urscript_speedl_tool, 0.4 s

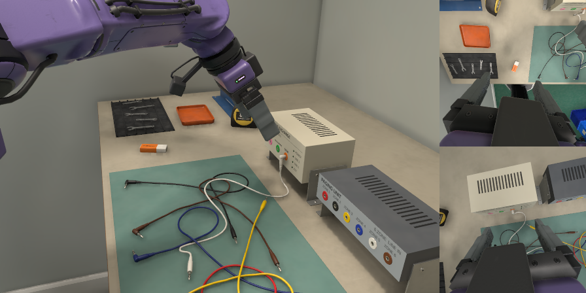R 69 258 639, 48 87 15, 30 0 -95, 92. L -103 146 833, 0 100 0, 11 0 -99, 94. Camera 400, 0 44 90, 100 0 0

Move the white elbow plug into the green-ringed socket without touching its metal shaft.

speedl(in_tool([-0.022, 0.003, 0.166, 0.00, 0.00, 0.00]), a=5) # right
rq_move(174) # right
speedl(in_tool([0.000, 0.000, 0.000, 0.00, 0.00, 0.00]), a=5) # left
rq_move(0) # left
